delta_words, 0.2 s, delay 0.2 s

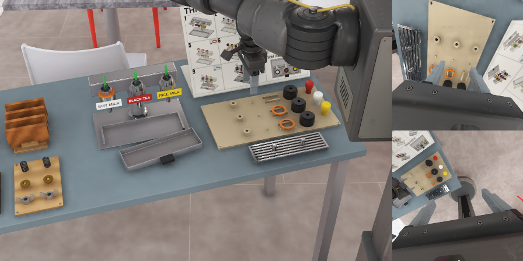R 475 684 1296, 0 100 0, 100 0 0, 110. L 135 1001 1314, 0 100 0, -25 0 97, 59. Base. Camera 1131, -2 67 74, 100 3 0

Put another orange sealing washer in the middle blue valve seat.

R right 0 L right 80 down 53 away 11 tipaway 0 B500500500
